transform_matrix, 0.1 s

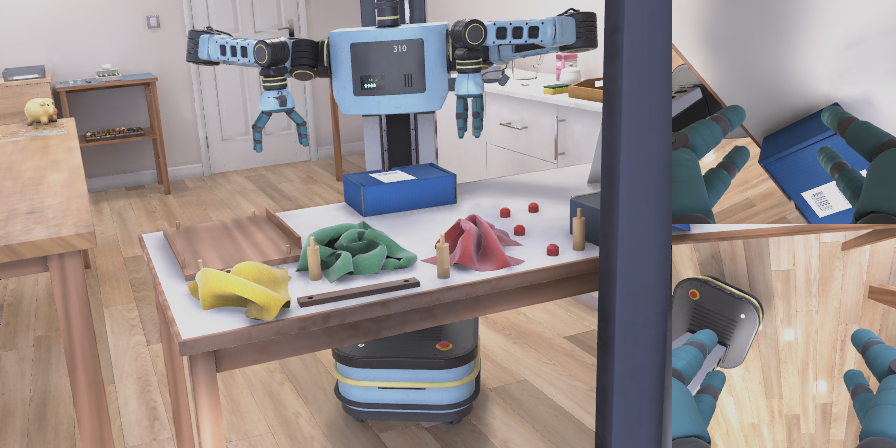R 371 -245 143, 0 1 -100, 44 -90 -1, 100, tips 19 -58 131, 19 58 131, -19 58 131, -19 -57 131. L 363 218 157, 0 0 -100, 100 -7 0, 56, tips 19 35 131, 19 -36 131, -19 -36 131, -19 36 131. Base. Camera 2238 263 491, -94 -19 -28, -18 98 -7
right matrix: 0.898 0.441 0.002 0.371 0.440 -0.898 0.010 -0.245 0.006 -0.008 -1.000 0.143; gripper: 0.100; thumb: 0.019 -0.058 0.131; index: 0.019 0.058 0.131; middle: -0.019 0.058 0.131; ring: -0.019 -0.057 0.131
left matrix: 0.070 0.998 0.000 0.363 0.998 -0.070 -0.004 0.218 -0.004 0.000 -1.000 0.157; gripper: 0.056; thumb: 0.019 0.035 0.131; index: 0.019 -0.036 0.131; middle: -0.019 -0.036 0.131; ring: -0.019 0.036 0.131
base: 0.000 0.000 0.000

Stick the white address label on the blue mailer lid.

right matrix: 0.898 0.440 -0.002 0.371 0.440 -0.898 -0.002 -0.248 -0.003 0.001 -1.000 0.143; index: 0.019 0.059 0.131; ring: -0.019 -0.058 0.131
left matrix: 0.069 0.998 0.000 0.364 0.998 -0.069 -0.004 0.219 -0.004 0.000 -1.000 0.156; thumb: 0.019 0.036 0.131
